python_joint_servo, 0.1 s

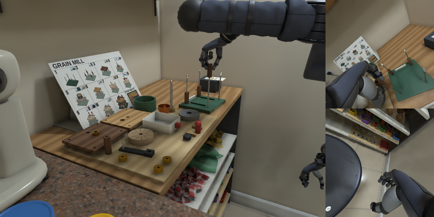R joints -24 12 -8 49 26 -10 -12, 96 -290 488, -37 0 -93, 93 0 -37, 60, tips 15 9 125, 21 84 126, 4 85 125, -12 85 122, -28 87 109. L joints 95 36 -95 124 53 -98 106, 497 116 1114, 6 1 -100, -94 -34 -6, 13, tips 15 -32 124, 23 -58 125, 6 -61 125, -10 -43 55, -22 -42 51. Torso joints 800. Camera -155 956 1308, 71 -61 -35, -65 -76 -1
right.servo_j([-0.413, 0.206, -0.133, 0.858, 0.450, -0.174, -0.208])
right.gripper.move(0.060)
right.move_thumb(0.015, 0.009, 0.125)
right.move_index(0.021, 0.084, 0.126)
right.move_middle(0.004, 0.085, 0.125)
right.move_ring(-0.012, 0.085, 0.122)
right.move_little(-0.028, 0.087, 0.109)
left.servo_j([1.652, 0.623, -1.653, 2.156, 0.926, -1.705, 1.856])
left.gripper.move(0.013)
left.move_thumb(0.015, -0.032, 0.124)
left.move_index(0.023, -0.058, 0.125)
left.move_middle(0.006, -0.061, 0.125)
left.move_ring(-0.010, -0.043, 0.055)
left.move_little(-0.022, -0.042, 0.051)
torso.move(0.800)

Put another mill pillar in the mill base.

right.move_middle(0.004, 0.084, 0.125)
right.move_little(-0.027, 0.087, 0.109)
left.servo_j([1.635, 0.623, -1.664, 2.155, 0.903, -1.697, 1.864])
left.gripper.move(0.000)
left.move_thumb(0.015, -0.040, 0.122)
left.move_index(0.023, -0.055, 0.124)
left.move_middle(0.005, -0.055, 0.122)
left.move_ring(-0.011, -0.042, 0.056)
